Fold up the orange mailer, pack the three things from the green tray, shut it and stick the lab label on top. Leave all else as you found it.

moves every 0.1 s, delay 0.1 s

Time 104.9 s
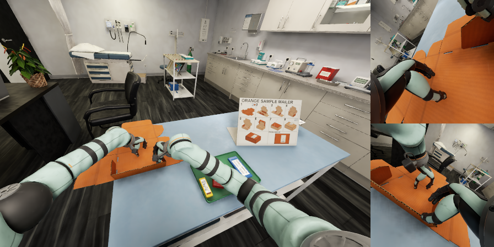C536 R475614341468595496457490590029t513519604i518559605m504562605e565606301 L448628364501600500466500406042t514488605i517435606m503432606e417568272 E477526

R499510496506490497500t499497501i500502501m500500501 L486473468498489493500t499496500i500504500m500506500
R498516500t499496501 L484476467497487492500t501489498i500508499m500506499
R498519503m500499500 L484478470497487492500t500499500i500501500m500502500
R499517502 L487481474498489493500t500500499m500501500
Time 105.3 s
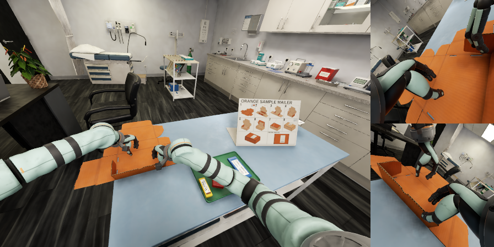C536 R475620341472596499447485583030t513518604i518560606m504561605e567608301 L442617352511599499483501401026t513480605i518442605m503439605e398561263 E477526

R500513501 L491486473500490494500
L497496467503489495500t500501500
L502505460507487496500
R500499499 L505509457509486496500
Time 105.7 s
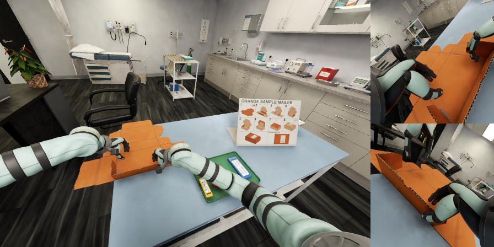C536 R475625341472596499447485584030t513518604i518560606m504561605e567609300 L440613339519598505500505400030t513482604i518440605m503439606e387560252 E477526

L504512463508488496500
L502518481505493497500
L500521497
L500520503
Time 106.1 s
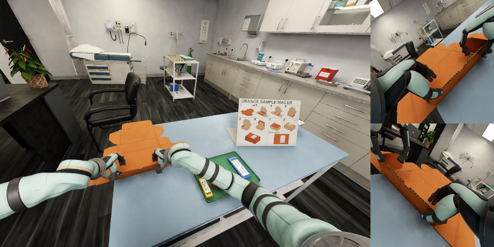C536 R475625342472596499447485584030t513518604i518560606m504561605e567609300 L441620329522596518515515402029t513482605i518440606m503439606e384569245 E477526

L500515502
L500507500
hold
hold
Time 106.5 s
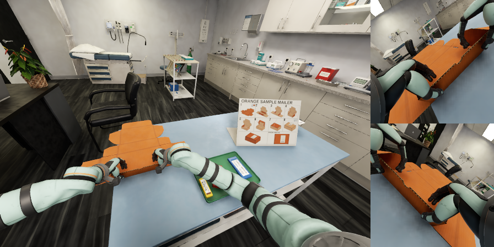C536 R475625342472596499447485584030t513518604i518560606m504561605e567609300 L440625329522596518515515402029t513482605i518440606m503439606e384571245 E477526

Rt500505500i500494500m500495500 Lt500495500i500505500m500505500
Li500506500m500506500
Rt500505500i500494500m500494500 Lt500495500i500506500m500506500
Rt500504500i500494500m500494500 Lt500495500i500506500m500506500
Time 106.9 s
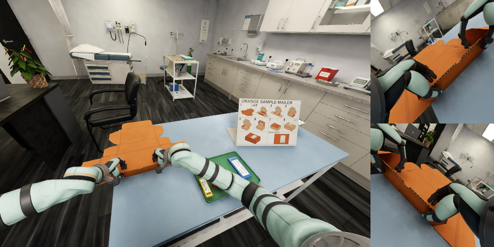C536 R475625342472596499447485584022t513522604i518555606m504557606e567609300 L440625329522596518515515402021t513478605i518444606m503444606e384571245 E477526

Rt500504500i500494500m500494500 Li500506500m500506500
Rt500504500i500494500m500494500 Lt500496500i500506500m500506500
Rt500504500i500493500m500494500 Lt500495500i500506500m500506500
Rt500504500i500493500m500494500 Lt500495500i500506500m500506500
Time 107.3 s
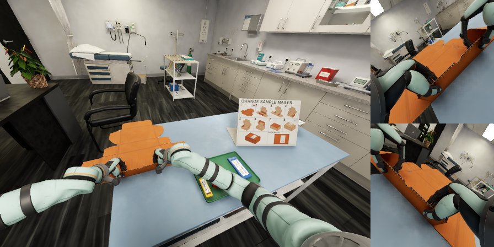C536 R475625342472596499447485584011t513526604i518549606m504550606e567609300 L440625329522596518515515402011t513474605i518451606m503450606e384571245 E477526

Rt500504500i500493499m500494499 Lt500494500i500507500m500506500
Rt500505500m500494499 Lt500494499m500505499
Rt500505500i500497499 Lt500496499i500503499m500502499
Rt501511496i499491496m500497498 Lt501484494i499511495m501504497
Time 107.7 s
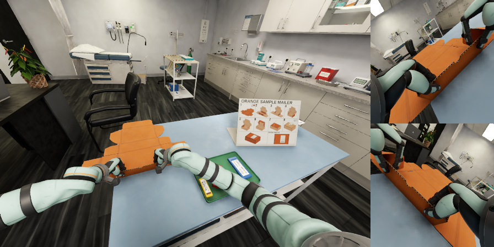C536 R475625342472596499447485584001t513529605i518544606m504543605e567609300 L440625329522596518515515402001t513470605i518456606m503457606e384571245 E477526

Rt503524488i498482491m500494496 Lt504471485i498520489m501508494
Rt505535478i497474484m501490493 Lt505464478i497525485m501511493
Ri497474484
Rt504534479i497473484 Li497525485
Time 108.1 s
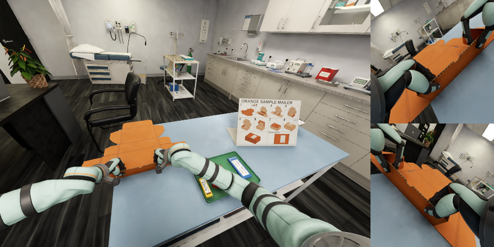C536 R475625342472596499447485584000t514533604i518543605m502541603e567609300 L440625329522596518515515402000t514467604i518457605m504459603e384571245 E477526

Rm502491495
hold
hold
hold
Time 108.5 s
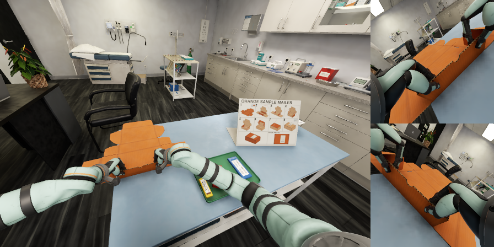C536 R475625342472596499447485584000t514533604i518543606m504541604e567609300 L440625329522596518515515402000t514467604i518457605m504459604e384571245 E477526

hold
L501498498
L502497496
hold
hold
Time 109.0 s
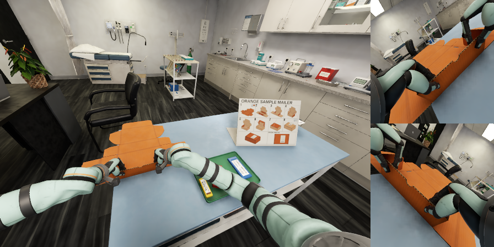C536 R475625342472596499447485584000t514532604i518542605m505541604e567609300 L441625328522596518515515402000t514467604i518457605m504459604e384571245 E477526

hold
B500497499
B500486497
B500473494
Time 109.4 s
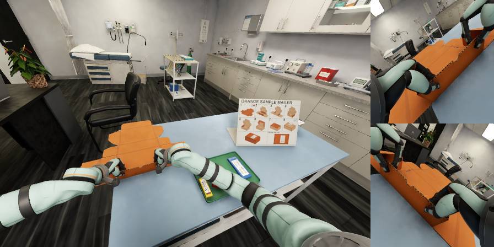C536 R475625342472596499447485584000t514532604i518542605m505541604e570609301 L441625329522596518515515402000t514467604i518457605m504459604e387571246 E477526

B499464491
B499466491
B500477494
hold
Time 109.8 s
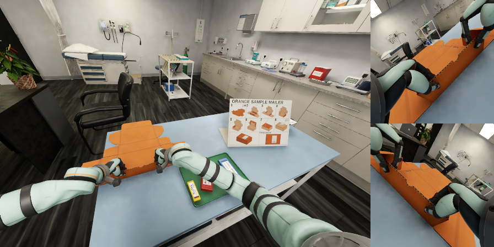C536 R474625341471596499447485584000t514533604i518542605m505541604e565609299 L440625328521596518515515402000t514467604i518457605m504459604e382571244 E477526

Li497526484m501509495
hold
hold
hold
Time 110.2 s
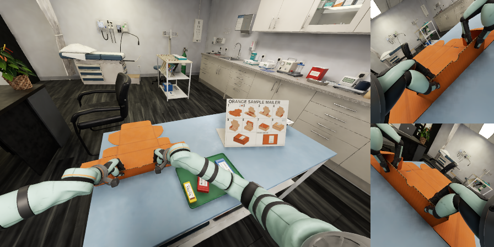C536 R475625342472596499447485584000t514532604i518542606m505541604e569609300 L441625329522596518515515402000t514467604i518457605m502459604e386571245 E477526

hold
L501498499
hold
hold
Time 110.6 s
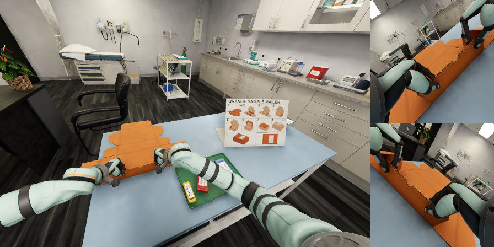C536 R474625342472596499447485584000t514532604i518542605m505541604e566609300 L441625328522596518515515402000t514467604i518457605m502459604e384571244 E477526

Rt503534479m500492495
R501498499 Lt503467479
Le501508498
L501498499e504525493
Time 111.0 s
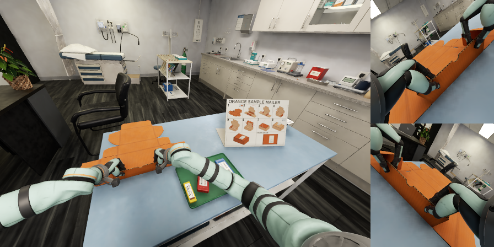C536 R475625342472596499447485584000t514533604i518542606m502540603e567609300 L441625328522596518515515402000t514467604i518457605m502459604e384573244 E477526

Le508538489
Le512542488
Le517544488
Le522544488
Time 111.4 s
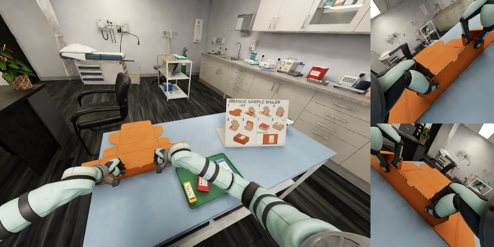C536 R475625341472596499447485584000t514533604i518542606m502540603e567609300 L441625328522596518515515402000t514467604i518457605m502459604e389590239 E477526

Le527543490
Lt502467480i497527483e532541491
Rt502533479m502492496 Le527531494
hold
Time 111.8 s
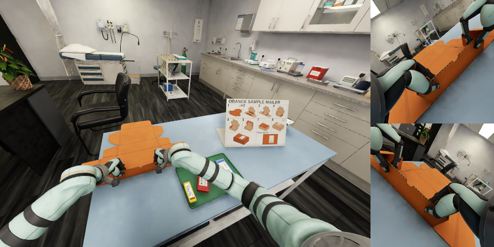C536 R475625342472596499447485584000t514533604i518542606m502540603e567609300 L441625328522596518515514402000t513467604i518457605m502459604e401607235 E477526

L500499499
hold
hold
R500499501498500499500 L500498501498500499500
